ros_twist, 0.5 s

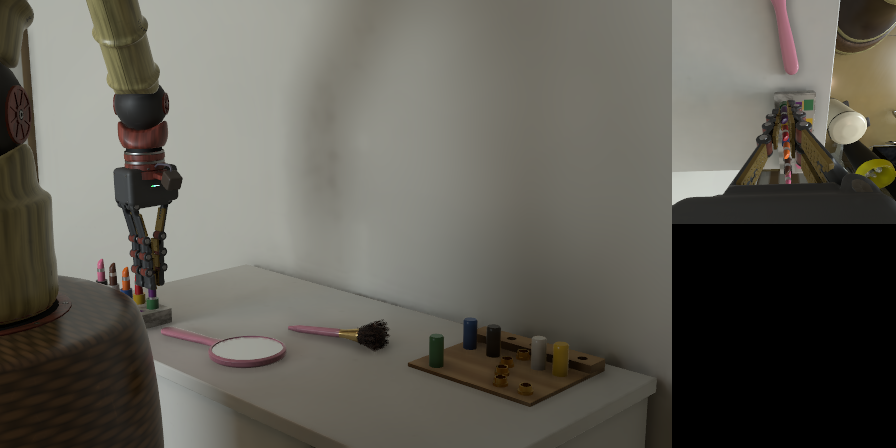R 485 409 81, 1 -1 -100, -100 0 -1, 10. Base. Camera -308 -874 477, 67 71 -21, 73 -69 -1

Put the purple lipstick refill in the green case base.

twist: {linear: {x: 0.000, y: 0.000, z: -0.023}, angular: {x: 0.00, y: 0.00, z: 0.00}}
gripper: {position: 0.007}
cmd_vel: {linear: {x: 0.000, y: 0.000}, angular: {z: 0.000}}
